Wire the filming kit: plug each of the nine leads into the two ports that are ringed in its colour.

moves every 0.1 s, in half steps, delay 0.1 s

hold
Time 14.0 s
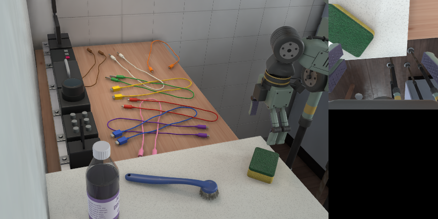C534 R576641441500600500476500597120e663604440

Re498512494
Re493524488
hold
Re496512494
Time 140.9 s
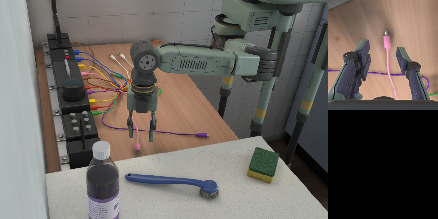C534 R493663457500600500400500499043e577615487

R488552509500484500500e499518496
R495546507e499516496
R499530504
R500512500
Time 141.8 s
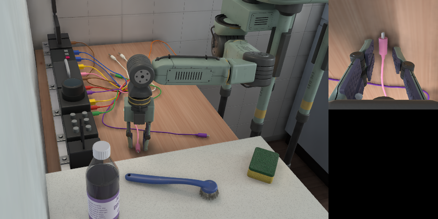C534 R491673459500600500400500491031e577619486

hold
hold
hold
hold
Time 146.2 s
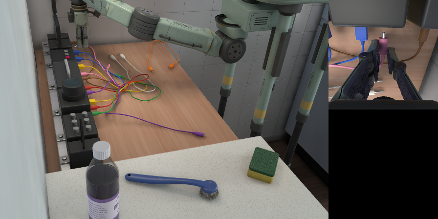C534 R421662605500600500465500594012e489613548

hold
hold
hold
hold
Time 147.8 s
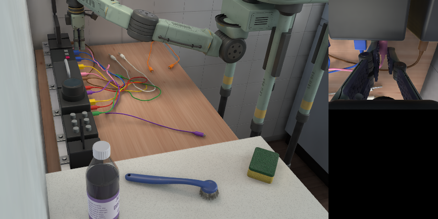C534 R418663604500600500466500594012e488615549

R485500495
R486500493499500504500
R482500491498498506500
R480500491497498508500
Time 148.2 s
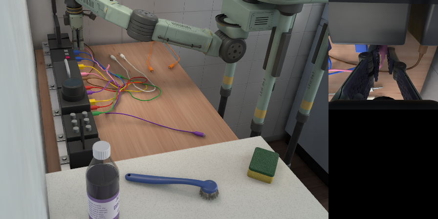C534 R417664604501600500466500594012e488616550

R481498489
R479498488499500508500
R476498485
R470498483499498510500
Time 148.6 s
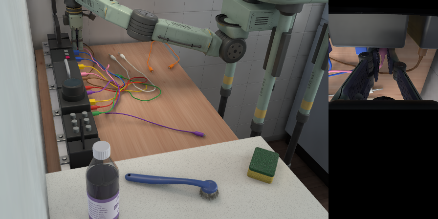C534 R416664604501600500466501594012e488616550

R466498482
R466498482
R498502499500500500500
hold
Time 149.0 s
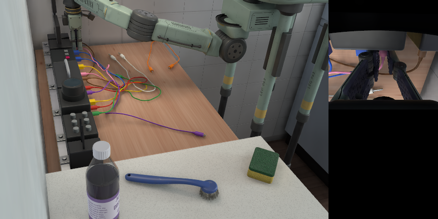C534 R416664603501600500466500594013e487616551

hold
hold
hold
hold
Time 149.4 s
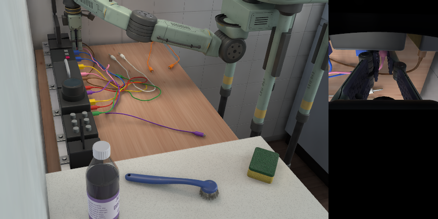C534 R416664603501600500466500594012e487617551

R499502497
hold
R501502498
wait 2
R500502500500500500510
R501500498499500502535
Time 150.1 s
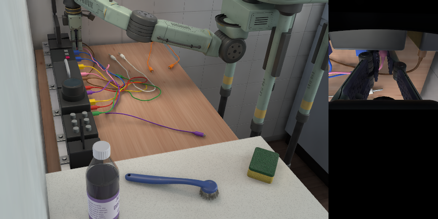C534 R416664603501600500466500594012e487616550

R505486498
R514470496
R534462482e518472468
R555462464500502500500e529470440
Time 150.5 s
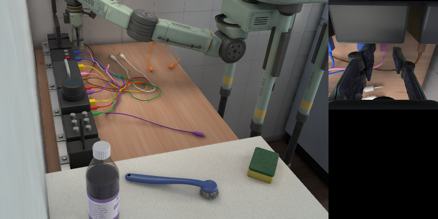C534 R418660603500600500467500594038e488615549

R570478450501516498500e539480420
R579494443501530498500
R581504439501540498500
R581508439501546498500
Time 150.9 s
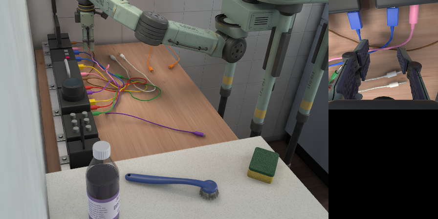C534 R433657592499600500480500598048e496611533

R583510438499550497500e556510418
R584510436499552497500e561510422
R584508436501552498500e564514425
R581508439501550498500e565522430
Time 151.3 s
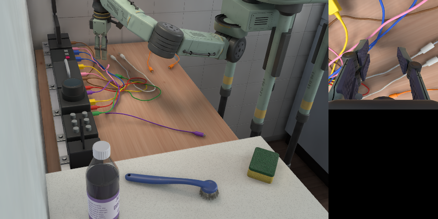C534 R450659579499600500516500599048e508613515

R578510440499546497500e564522438
R572510447499538497500e561522447
R554506460501524498500e549514462
R535504472501512498500e540494476
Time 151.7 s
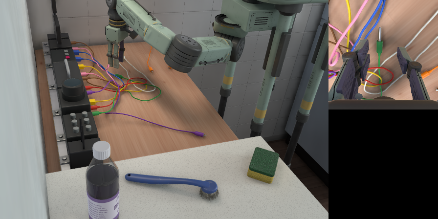C534 R465661567499600500544500590048e522617501

R517502487e520488492
Re507492498
hold
hold
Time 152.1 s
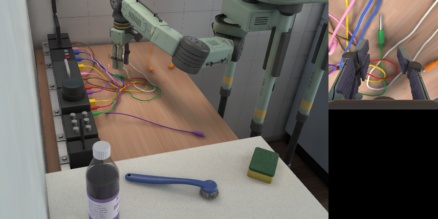C534 R469661565500600500547500588048e528617498

R498514499500498500484
R495530496
R495546496500498500500
R497552497500498500500
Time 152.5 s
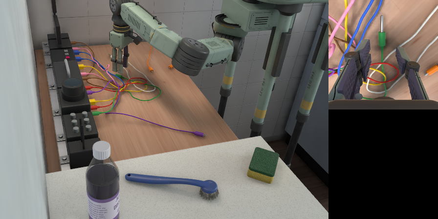C534 R468665564500600500546500589040e527618498

R498544499500498500500
R500528500
R500512500
R500504500
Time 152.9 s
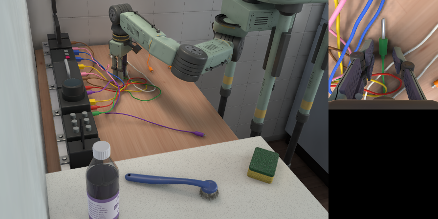C534 R468673564500600500545500589032e527623497

hold
R500500500500500500469
hold
hold
hold
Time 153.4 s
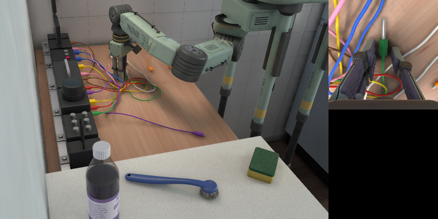C534 R468673564500600500545500589022e527623497

hold
hold
hold
hold
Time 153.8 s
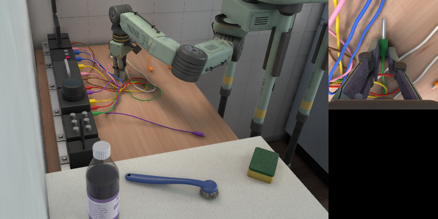C534 R468673564500600500545500589013e527623497

hold
hold
hold
hold
R500482500e501486503
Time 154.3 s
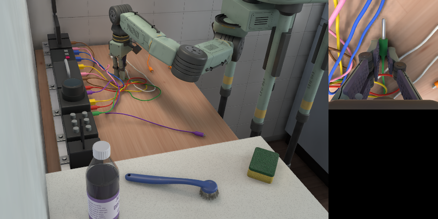C534 R468673564500600500545500589012e527623497

R501462498e505472504
R501438485500496500500
R502426469500490500500
R503432442500482500500
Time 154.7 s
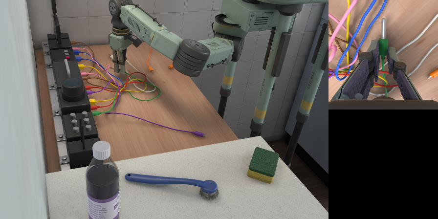C534 R468664562500600500543500590012e528619497

R504454421501476498500
R504478404501472498500e557494476
R505492394498470499500e562498475
R507500394498470499500e566484481
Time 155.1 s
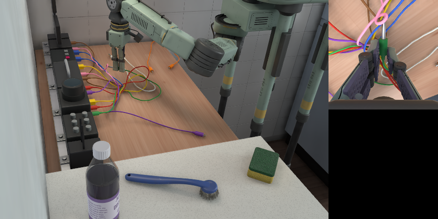C534 R469655545500600501527499596012e538616493

R506502392498468499500e568470488
R505500394497468501500e558478491
R506500392497470501500e548496489
R505500394500470500500e539504490
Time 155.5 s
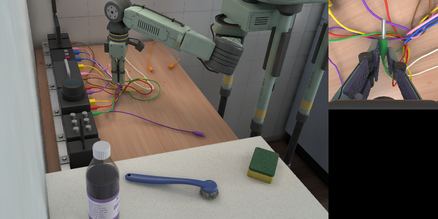C534 R470655522500600500504500600012e551612490

R506500392500468500500e532504492
R507500396498470499500e525504494
R506500392498470499500e520502497
R504502393497472501500e511502498
